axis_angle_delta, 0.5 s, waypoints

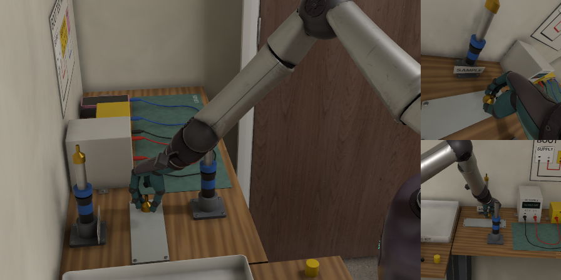R 684 -44 59, 6 13 -99, 100 -8 5, 18, tips 14 27 125, 24 59 126, 6 62 125, -10 41 58, -21 40 53. Camera 114 806 779, 38 -79 -48, -90 -44 1

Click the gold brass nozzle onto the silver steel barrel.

position: -0.8 -1.0 2.3; rotation: -0.01 -0.88 0.48 1.1; gripper: 0.4; thumb: 0.3 2.4 -0.8; index: -0.2 -1.1 -0.4; middle: 0.0 -1.1 -0.5; ring: 0.0 0.1 -0.1; little: 0.0 0.1 -0.2
